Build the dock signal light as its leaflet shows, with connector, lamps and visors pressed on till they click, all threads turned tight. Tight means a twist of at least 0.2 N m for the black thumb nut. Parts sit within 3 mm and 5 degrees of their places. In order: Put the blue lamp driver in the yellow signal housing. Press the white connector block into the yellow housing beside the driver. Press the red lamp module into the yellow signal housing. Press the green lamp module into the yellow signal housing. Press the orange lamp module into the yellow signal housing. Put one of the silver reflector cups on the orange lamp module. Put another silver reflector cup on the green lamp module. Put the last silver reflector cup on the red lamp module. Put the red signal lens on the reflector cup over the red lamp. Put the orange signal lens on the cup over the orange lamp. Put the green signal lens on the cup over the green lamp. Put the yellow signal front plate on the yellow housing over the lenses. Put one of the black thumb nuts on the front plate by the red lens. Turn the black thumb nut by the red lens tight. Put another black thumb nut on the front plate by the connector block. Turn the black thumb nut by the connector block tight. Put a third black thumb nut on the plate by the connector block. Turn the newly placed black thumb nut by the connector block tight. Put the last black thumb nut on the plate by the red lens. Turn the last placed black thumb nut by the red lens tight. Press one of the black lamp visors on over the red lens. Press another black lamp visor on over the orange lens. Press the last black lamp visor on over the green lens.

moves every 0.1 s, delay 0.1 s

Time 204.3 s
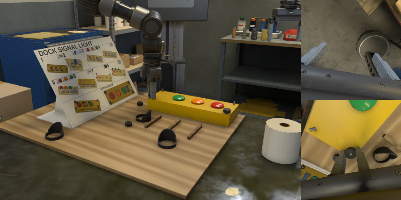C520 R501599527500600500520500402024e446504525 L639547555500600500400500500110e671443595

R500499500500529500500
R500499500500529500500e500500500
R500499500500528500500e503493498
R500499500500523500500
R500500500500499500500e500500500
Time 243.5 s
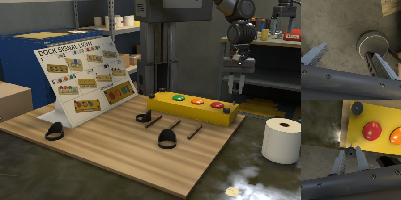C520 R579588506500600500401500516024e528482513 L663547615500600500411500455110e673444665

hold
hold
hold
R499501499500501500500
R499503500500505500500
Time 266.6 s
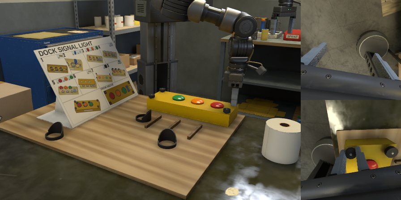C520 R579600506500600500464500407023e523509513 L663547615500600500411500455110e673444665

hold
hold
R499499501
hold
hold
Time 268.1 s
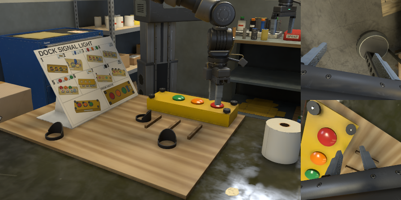C520 R550590483500600500534500406055e499492499 L663547615500600500411500455110e673444665

R443500453500456500500
R442500452500456500500
R442500453499456500500
R447500456499459500500e474500495
R453499461499463500500e478506497
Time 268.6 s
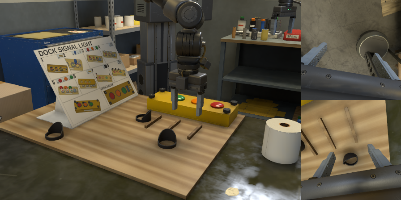C520 R523590461501600500587500451078e483488495 L663547615500600500411500455110e673444665

R464500470500471501500e487510500
R474499478500479501500e493507501
R487501489500489500500
hold
R500500500499499500500
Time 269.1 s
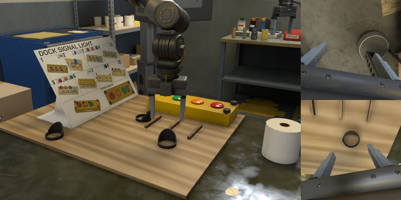C520 R512590452501600500598500480078e479491495 L663547615500600500411500455110e673444665

hold
hold
hold
R501510500500498500500
R502521501500496500500
R501531501
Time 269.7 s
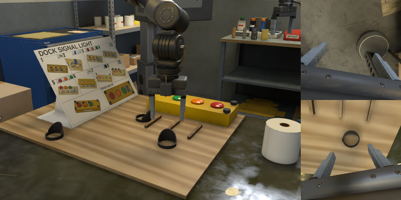C520 R512592452500600500598500482078e480493495 L663547615500600500411500455110e673444665

R501534500
R500535500
R500532500
R499525500
R500519500
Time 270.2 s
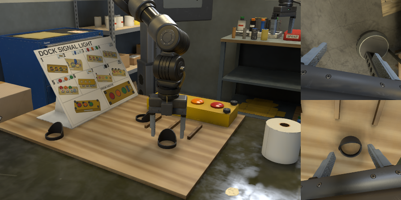C520 R512608452500600500599500484078e486505498 L663547615500600500411500455110e673444665

R500510500e504513503
hold
R500500500
R500500500500499500473
hold
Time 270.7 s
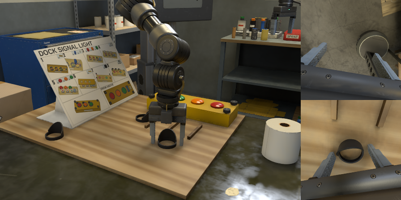C520 R512612452500600500599500484078e487509499 L663547615500600500411500455110e673444665

hold
hold
hold
hold
R501485502500502500500
R504471505500505500490
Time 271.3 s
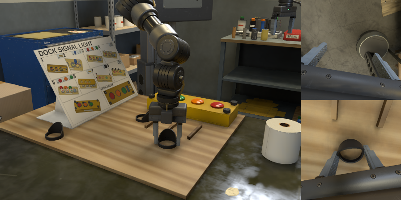C520 R513611452500600500599500484058e486508498 L663547615500600500411500455110e673444665

R514460515500517500500
R525464528501529500500
R535473538501540500500
R540484542501545500500
R543493545500547500500
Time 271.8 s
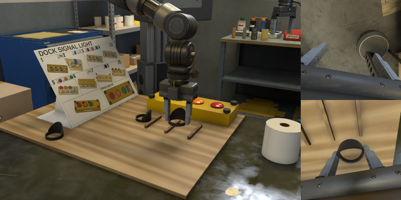C520 R525596465500600500580500440058e480499496 L663547615500600500411500455110e673444665

R543495545500548500500e517509503
R542496544500548500500e522506504
R542496544501548499500e528501504
R542496545501548500500e531497506
R541495544501547500500e535494507
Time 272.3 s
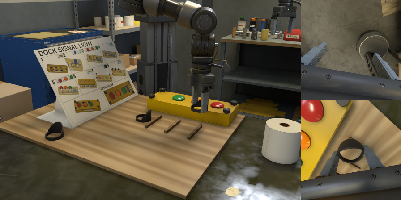C520 R546594486500600500513499401058e491501498 L663547615500600500411500455110e673444665

R540496542501546500500e535497509
R536496538500542500500e534494509
R528497530500533500500e528496508
R520498521500523500500e520496507
R510499511501513499500e509498503
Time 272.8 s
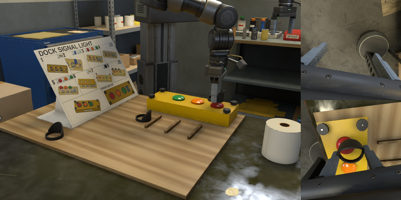C520 R561592502500600500454499411058e506499502 L663547615500600500411500455110e673444666

R504500504
hold
hold
hold
R499509500
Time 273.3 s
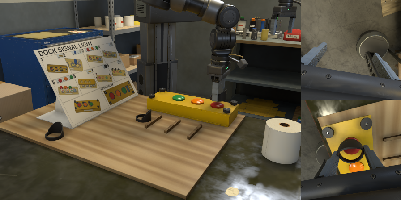C520 R562592503500600500449501414058e507499502 L663547615500600500411500455110e673444666

R499517500
R498516500
hold
R500500500499500500500
hold
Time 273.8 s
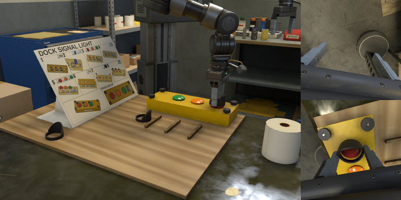C520 R562597503500600500449500414058e507502503 L663547615500600500411500455110e673444666

hold
hold
R500504499
R500509498
R500513499
